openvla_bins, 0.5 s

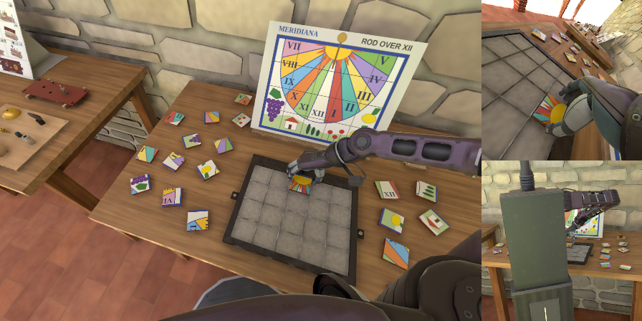R 180 55 627, -4 62 79, -96 -25 15, 58, tips 13 5 104, 19 77 107, 5 74 105, -8 35 48, -19 35 44. Base. Camera 1433, 0 -56 -83

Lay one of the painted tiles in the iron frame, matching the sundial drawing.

128 128 128 128 128 128 199 128 128 128 129 128 128 128 128 128 128 127 131 128 127 130 128 128 128
